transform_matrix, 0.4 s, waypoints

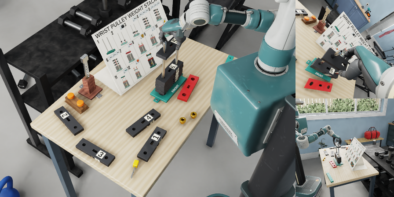R 557 -18 250, 7 -9 -99, 86 51 1, 40, tips 14 17 124, 23 72 125, 6 72 125, -10 43 56, -22 41 51. Base. Camera -351 533 1108, 60 -29 -75, -44 -90 0
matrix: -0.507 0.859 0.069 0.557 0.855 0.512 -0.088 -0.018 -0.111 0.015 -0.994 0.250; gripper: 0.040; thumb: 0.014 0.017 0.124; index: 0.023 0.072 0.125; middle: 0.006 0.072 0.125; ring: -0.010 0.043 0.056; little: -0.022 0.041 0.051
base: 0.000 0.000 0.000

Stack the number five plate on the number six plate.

matrix: -0.507 0.859 0.071 0.556 0.854 0.512 -0.088 -0.018 -0.112 0.016 -0.994 0.164; gripper: 0.025; thumb: 0.017 0.052 0.114; index: 0.022 0.057 0.122; middle: 0.005 0.056 0.120; little: -0.021 0.042 0.051
